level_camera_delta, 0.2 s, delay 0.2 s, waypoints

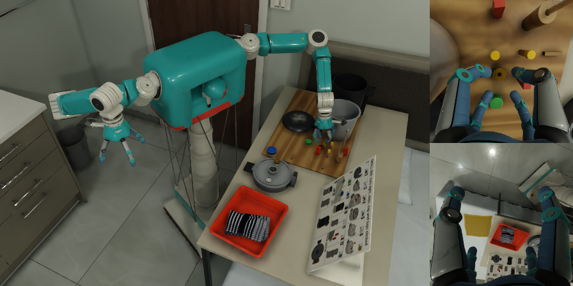R -326 789 788, 0 100 0, 81 0 59, 126, tips 0 -73 123, 72 0 123, 0 72 123, -72 0 123. L 486 1167 1212, 11 98 -17, 31 -20 -93, 44, tips 0 29 123, 28 0 123, 0 -28 123, -29 0 123. Base. Camera 1239, -2 70 72, 100 3 0

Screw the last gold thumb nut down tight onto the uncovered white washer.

R500500500i500500500r500500500 L499522500500500500500t500499500i500500500m500499500r500500500 B500500500
